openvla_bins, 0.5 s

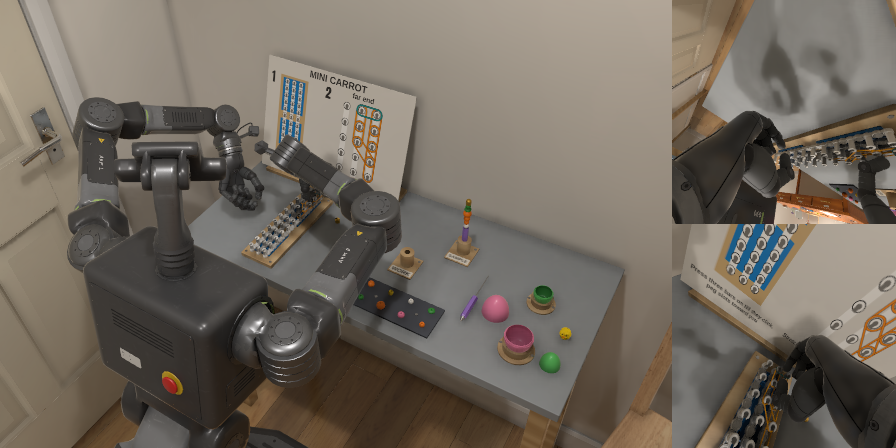R -51 -74 1684, 4 75 67, 55 -57 61, 4, tips 18 33 106, 18 61 108, 7 43 74, -10 41 66, -21 39 60. L -190 -51 1633, 66 66 -35, 46 -73 -51, 1, tips 18 -35 106, 18 -59 108, 6 -43 74, -10 -40 66, -22 -39 59. Base. Camera 1132, -5 -73 -69

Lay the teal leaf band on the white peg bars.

129 121 121 128 128 128 11 128 128 128 128 128 128 128 128 128 128 128 128 128 128 128 128 128 128 128 128 128 3 128 128 128 128 128 128 128 128 128 128 128 128 128 128 128 128 128 128
